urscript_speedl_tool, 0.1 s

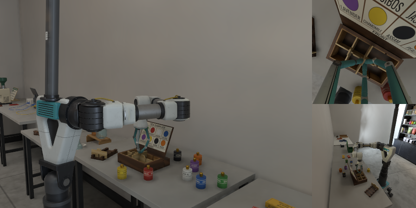R -89 524 1507, -3 100 4, 69 5 -72, 1, tips 0 -8 200, 4 5 199, -4 5 199. Base. Camera 610, 0 16 99, 100 -1 0

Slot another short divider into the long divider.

speedl(in_tool([-0.005, 0.004, 0.035, 0.00, 0.00, 0.00]), a=5)
rq_move(247)
set_thumb([0.000, 0.000, 0.000])
set_index([0.000, 0.000, 0.000])
set_middle([0.000, 0.000, 0.000])
set_base([0.000, 0.000, 0.00])
